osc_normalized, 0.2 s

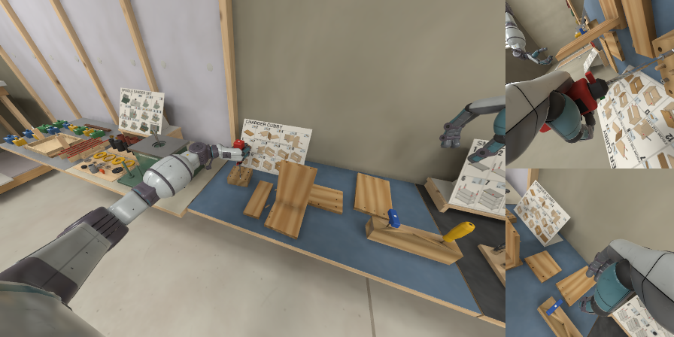R 752 -337 1218, 1 -1 -100, 93 37 1, 46, tips 21 24 153, 30 91 155, 6 91 154. L 903 337 987, 96 -26 -7, 26 96 -5, 0, tips 14 -40 151, 28 -42 134, 8 -39 98. Base. Head 22 38. Camera 200 32 1447, 73 29 -62, 37 -93 0

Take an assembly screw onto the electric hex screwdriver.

[0.000, 0.000, 0.000, 0.000, 0.000, 0.000, 0.22, 0.000, 0.000, 0.000, 0.000, 0.000, 0.000, 0.000, 0.000, 0.000, 0.000, 0.000, 0.091, 0.000, 0.000, 0.000, 1.00, 0.000, 0.000, 0.000, 0.000, 0.000, 0.000, 0.000, 0.000, 0.000, 0.000, 0.000, 0.000, 0.000, 0.000]
